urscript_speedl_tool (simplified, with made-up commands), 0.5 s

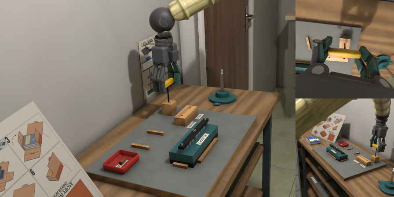R 28 437 1260, 0 100 -1, 64 1 76, 78. Base. Camera 568, -3 36 93, 100 10 0

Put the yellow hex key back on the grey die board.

speedl(in_tool([0.000, -0.001, 0.020, 0.00, 0.00, 0.00]), a=5)
rq_move(97)
set_base([0.000, 0.000, 0.000])
